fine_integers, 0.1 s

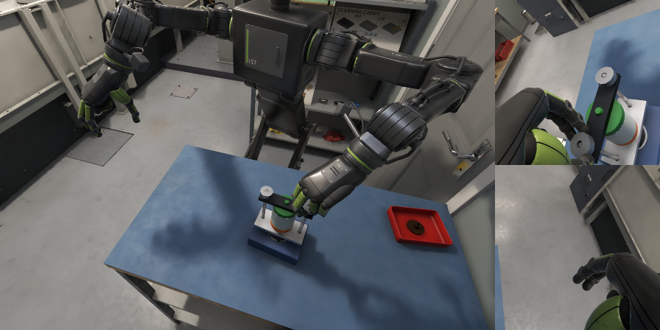R 619 -104 269, -1 0 -100, 92 -40 -1, 75, tips 15 2 125, 24 92 126, 6 91 126, -10 40 66, -22 39 59. L 511 379 202, 0 1 -100, -83 56 0, 21, tips 15 -30 124, 24 -66 125, 6 -66 125, -10 -42 57, -22 -41 51. Base. Camera 828 417 639, -57 -37 -74, -56 83 2
61895,-10390,26945,-26258,-17163,165,7484,1451,165,12452,2373,9162,12566,604,9136,12552,-968,3997,6607,-2158,3943,5911,51113,37897,20225,-14680,27668,123,2123,1497,-2958,12385,2388,-6560,12537,576,-6602,12501,-1028,-4207,5691,-2160,-4118,5135,0,0,0

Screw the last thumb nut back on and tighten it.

61885,-10354,26950,-26258,-17161,168,7474,1457,174,12455,2367,9184,12560,599,9191,12549,-970,4001,6621,-2140,3944,5914,51150,37975,20165,-8775,30146,-12,623,1649,-5501,11489,2198,-5150,12087,592,-5197,11954,-1056,-4234,5671,-2137,-4161,5139,-5,0,1
